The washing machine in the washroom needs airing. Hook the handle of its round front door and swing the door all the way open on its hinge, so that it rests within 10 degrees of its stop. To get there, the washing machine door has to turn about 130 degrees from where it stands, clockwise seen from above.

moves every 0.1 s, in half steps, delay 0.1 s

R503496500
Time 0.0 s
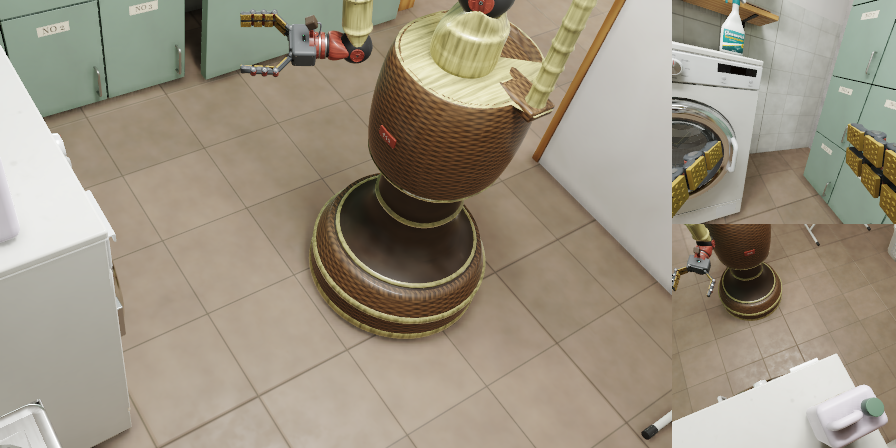C551 R487787610400507493492475597132e552678617

R502500499
R502512499e499516498
R502528499e499534498
R503544500e497548500
R503550500e496556501
R503550500e497554500
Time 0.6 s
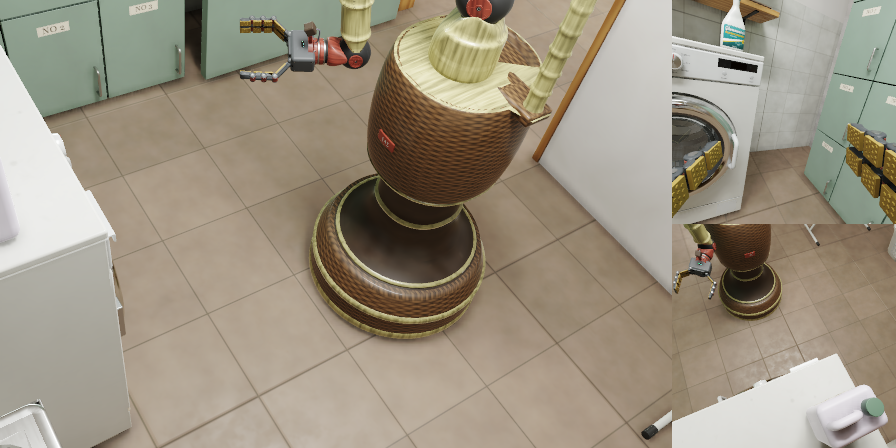C551 R486793610400507493492475597132e552684617

R503546500e499550498
R502544499e499548498
R502544499e499548498
R502542499e499546498
R503538500e500544500
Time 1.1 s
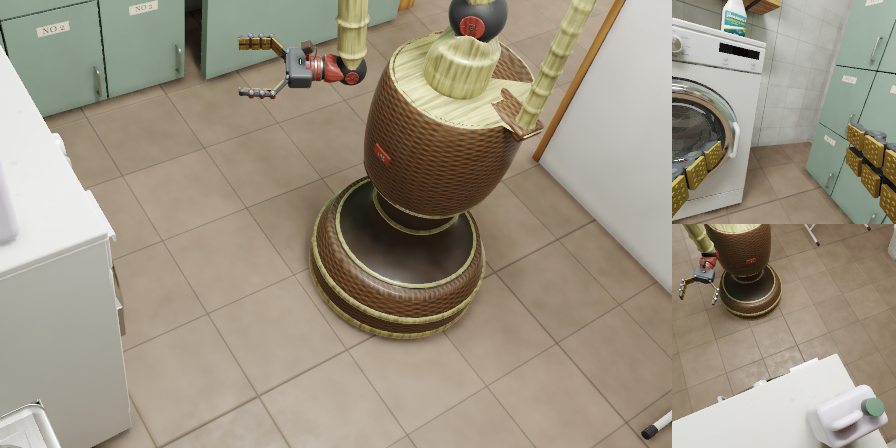C551 R486806610400507493492475597132e552697617

R503536500e500540500
R503532500e502536499
R502520499e505524496
Re503510497
Re502502499
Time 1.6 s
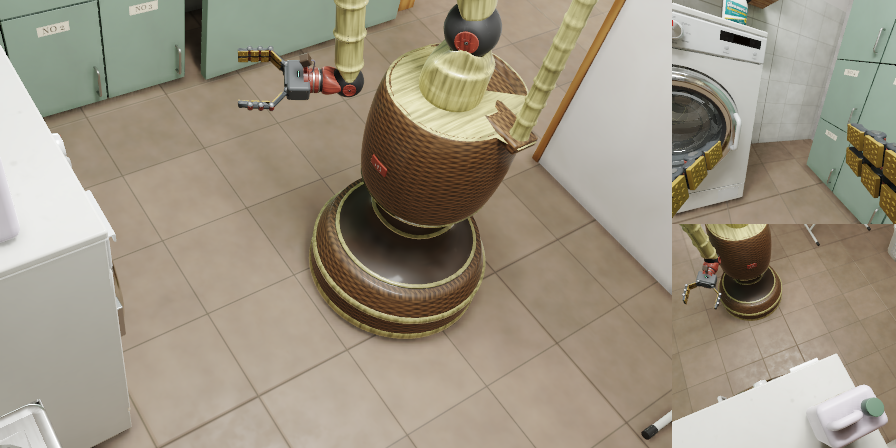C551 R487815610400507493492475597132e552706617

hold
hold
hold
R492500499503494495460
R480506498508486488460
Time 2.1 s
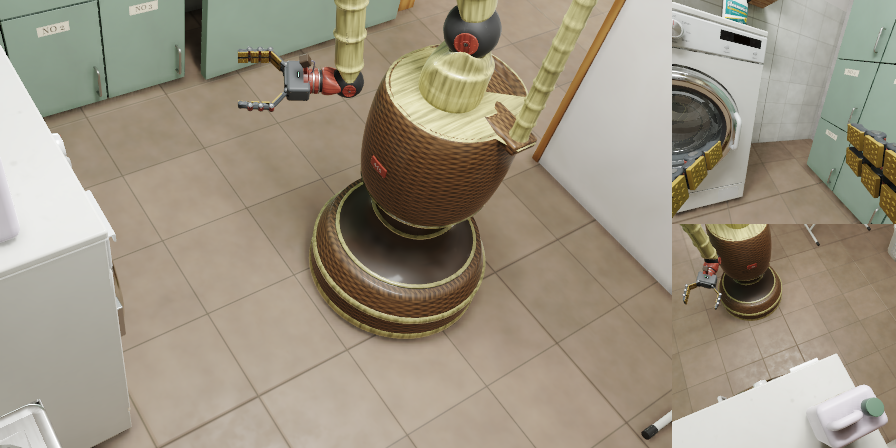C551 R487815610400507493491475597132e553706617

R465512495514476479460
R457516488519468472500
R451516483525460464460
R448518480530454461460
R449516482533454458460
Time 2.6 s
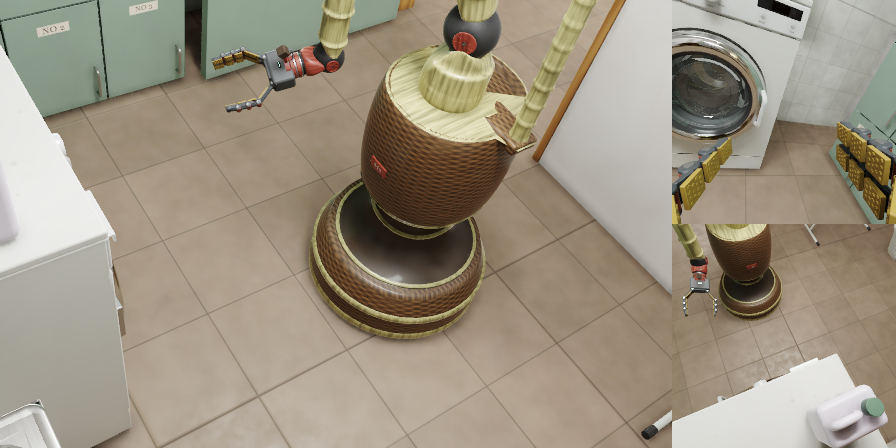C551 R476819607409530471462466586112e553697621

R452514482536454458460
R453508484539454459460
R457506485541456462467
R462508487544458465500
R466512486543458468500
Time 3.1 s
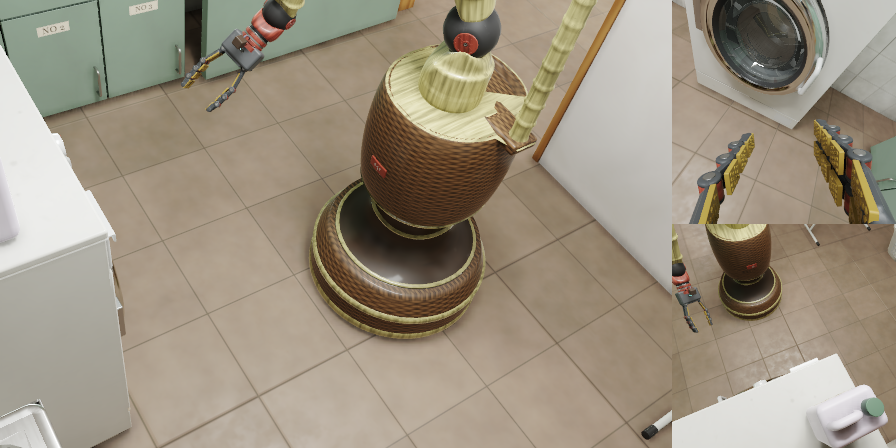C551 R464823603441568457422463550066e549683618

R466516486545458474500
R467520488546456478500
R466522486547456482500
R460522489547454488500
R452518485546452496500
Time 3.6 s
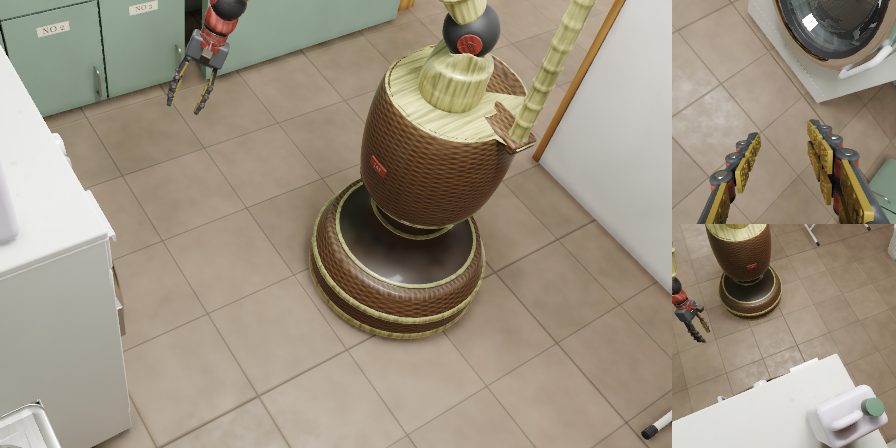C551 R455829599470592474405470503056e535678609

R444514481545448502500
R436506477545448508500
R428500478543446512500
R426496478541444516500
R428498478538442518500
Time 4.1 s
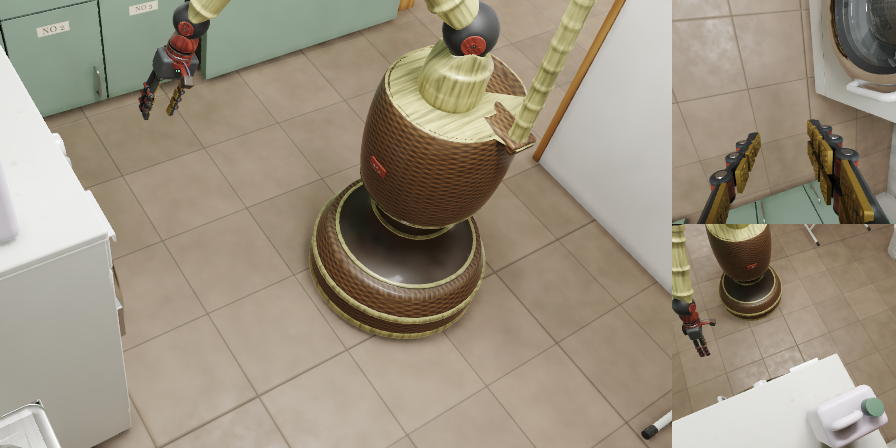C551 R438832594471596498417474450056e524683596

R434506479534442519500
R442514480529440520500
R456530484525438518500
R469542487522436518500
R480552491521436519500
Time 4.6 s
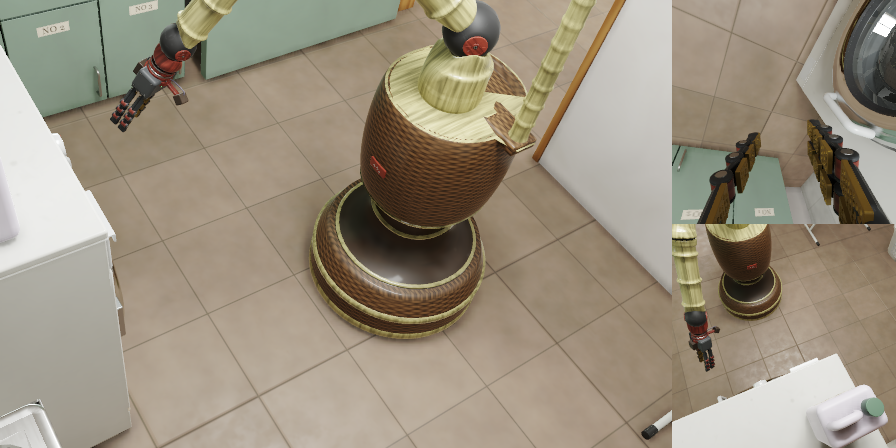C551 R422836589455589502458481411056e519690590

R484556490518436519500
R484552490515434521500
R477544488510434522500
R468528482509434524500
R461512477506436523500
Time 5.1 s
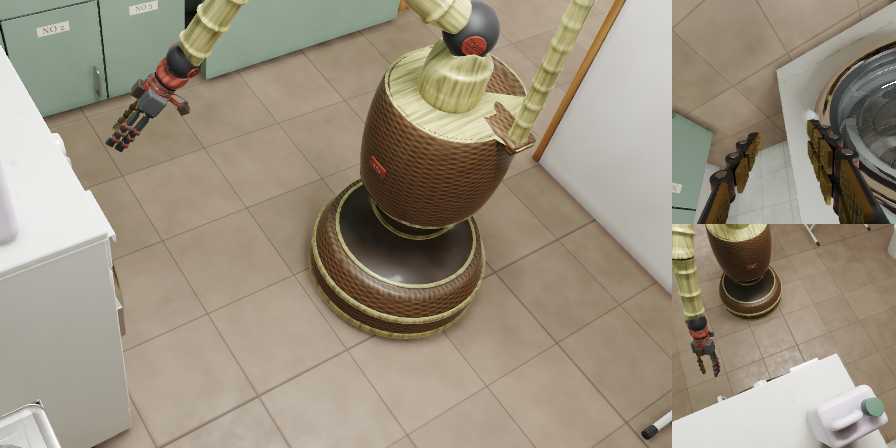C551 R416849585443580484515491402056e512703595

R458498477504440517500
R460490486504446512500
R466486496505458506500
R478488505506472501500
R489490506504486499500
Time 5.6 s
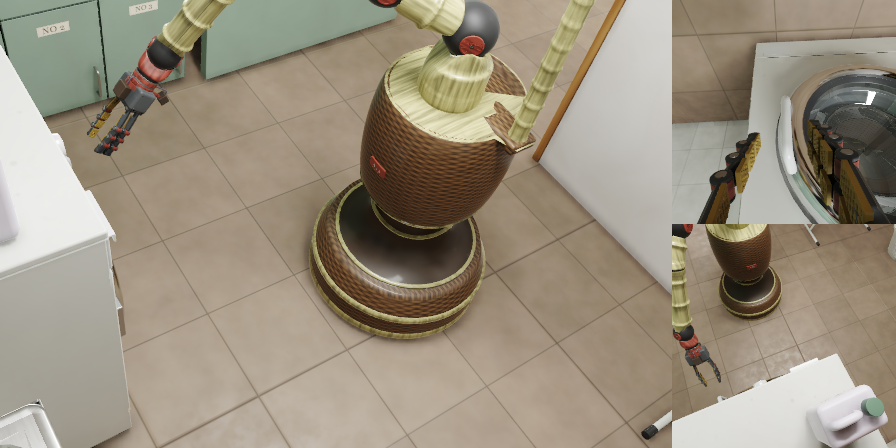C551 R405848580447575461558499418056e508713602

R497492503501494502500
hold
hold
hold
R503496500
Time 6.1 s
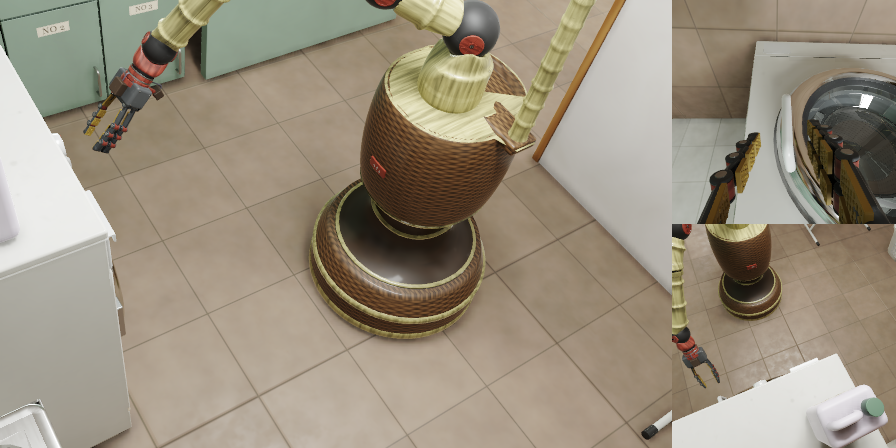C551 R404848581448576460561500421056e507714603

hold
R506492501
hold
hold
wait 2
R500498497
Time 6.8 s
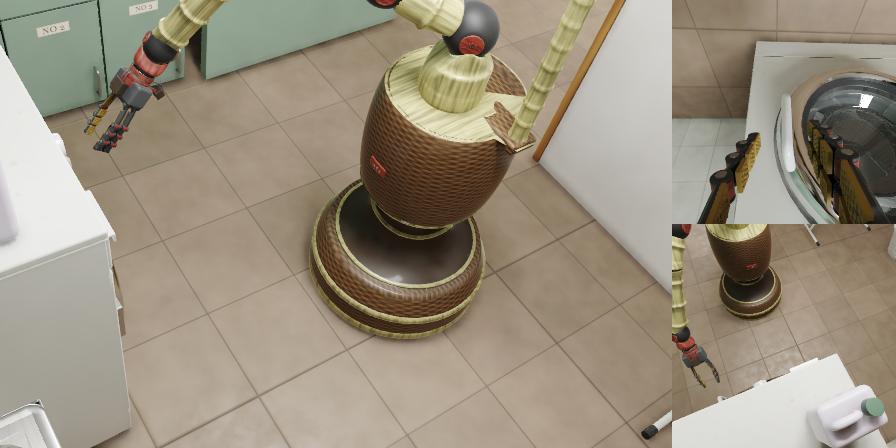C551 R405847581448576460561500421056e507714603

R491508492502496499500
R480522485502494499500
R471538477502490499500
R466546471502488499500
R465548469502488499500
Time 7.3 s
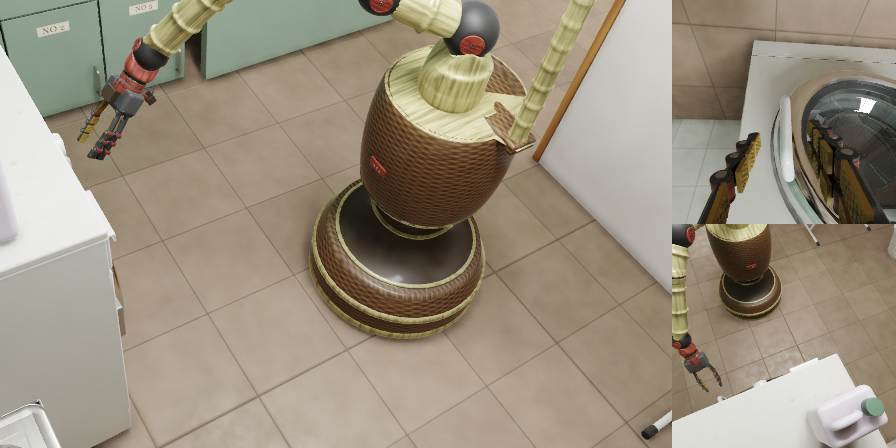C551 R400853577452577458565500424056e505721602

R465546469500490500500
R469540474501494502500
R476536476501496502500
R481528479
R483526483498500501460
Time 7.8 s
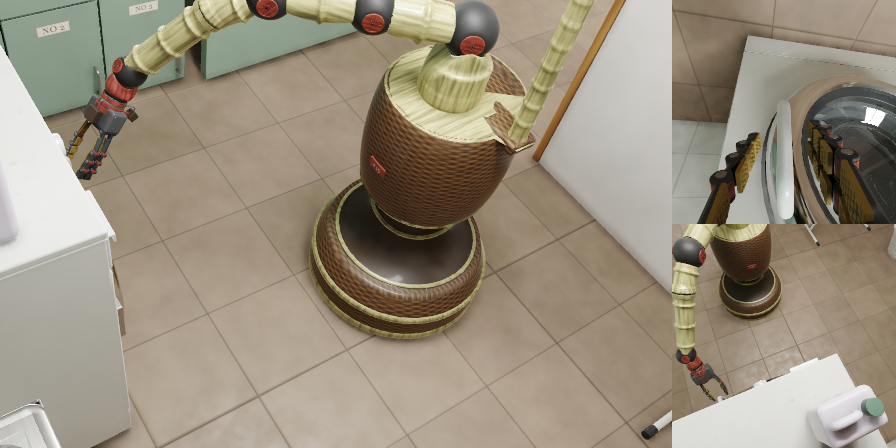C551 R392865570456578455571500429056e503741599

R484520487
R490518488
R492512491
R494506492
R499502496
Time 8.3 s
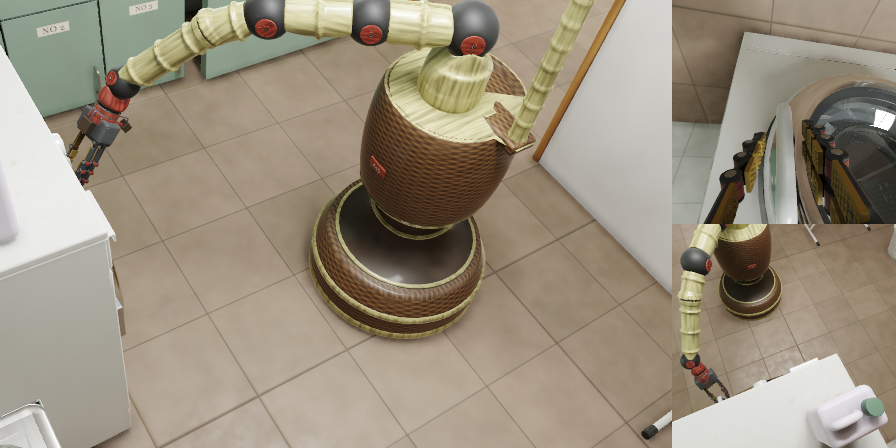C551 R388871567456577455571499429039e503753597

hold
hold
hold
R509494505
R522494511503500500496
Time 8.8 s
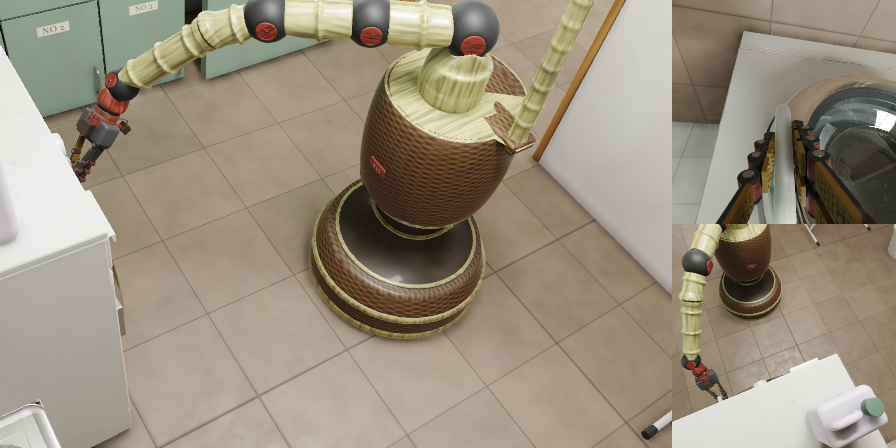C551 R388872566456577455571499429019e503754596

R542494517506500498500
R566494524508500494500
R592494528509500492500
R609494530510500490500
R618494525510500490500
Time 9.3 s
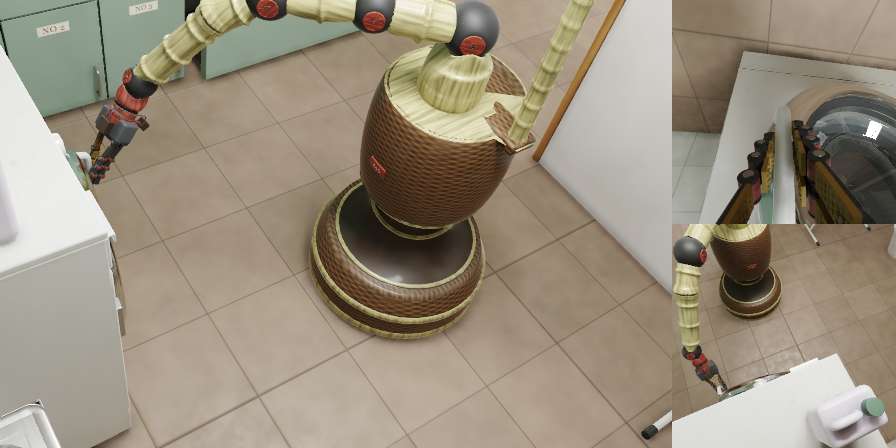C551 R402872572457581459570500428019e503741598

R620494519510500490500
R621494513510500490500
R623494506510500490500
R622496499510500490500
R622496492508500491500
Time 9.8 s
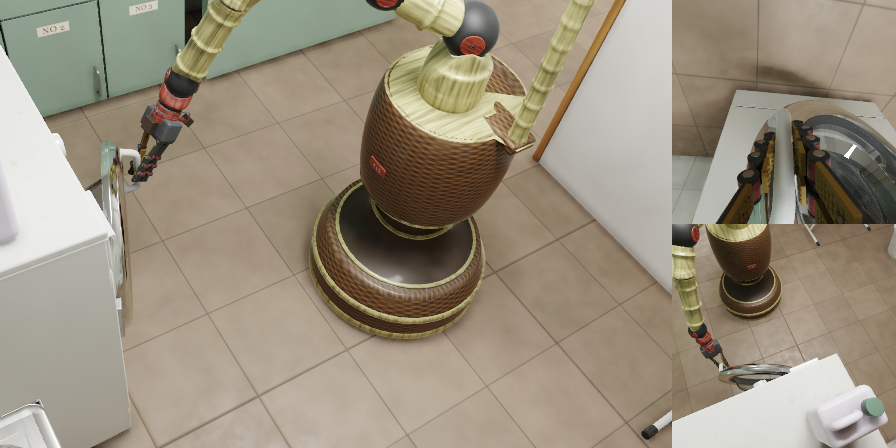C551 R431871577463587466568500427019e506721599

R621496485507502492500
R622496479507502492500
R620496473507502492500
R617498467505502493507
R615498461505504493505
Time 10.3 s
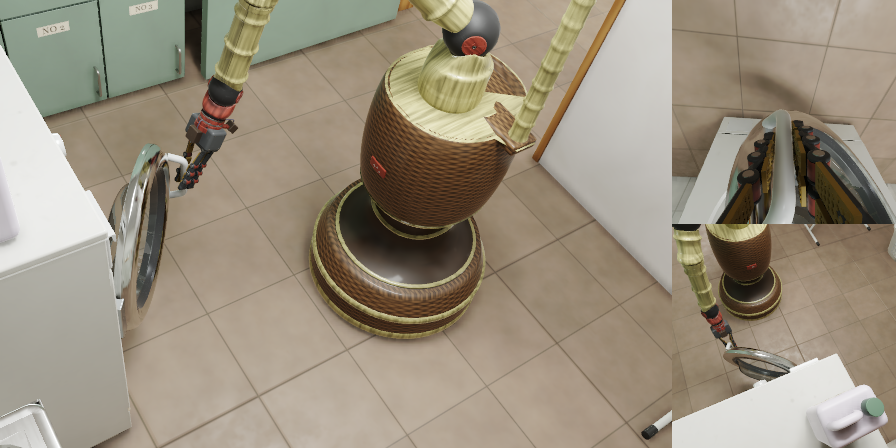C551 R461871573468591472566500425019e514710594

R614498454505504493500
R612498448503504495500
R608498443502504496500
R602498438502506496500
R600498432502506496500
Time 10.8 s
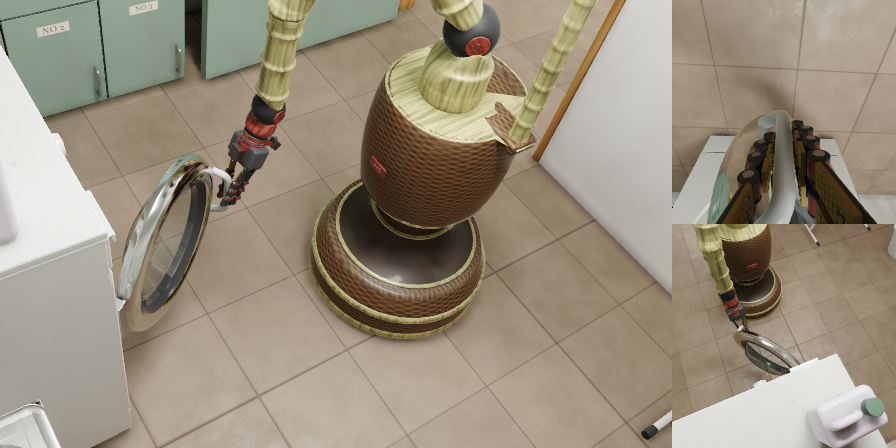C551 R489871562470593477562500422019e525705583

R596498428500506497500
R593498425502506499500
R587498420500506497500
R584498417500506497500
R578498412499506498507
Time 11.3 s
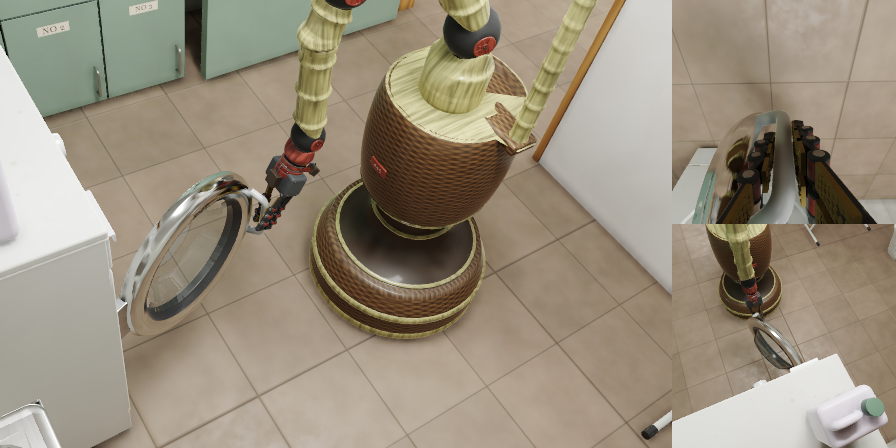C551 R512871544470593480557500418019e536703563

R575498408500506500506
R570498405499508498500
R565498402499508498500
R558498399499508498500
R552498396497508500500
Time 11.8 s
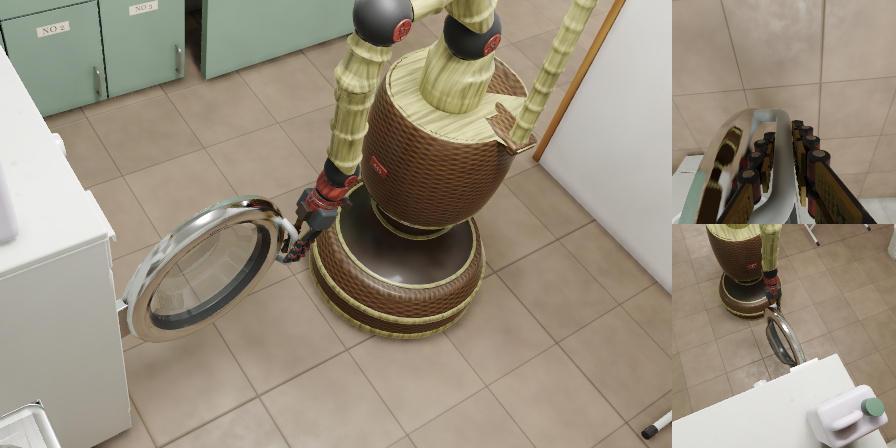C551 R530871520469593483550501413019e553703538

R545498394497510500500
R540498391498510501500
R535498390498510501500
R529498386498510501500
R521498386498510501500
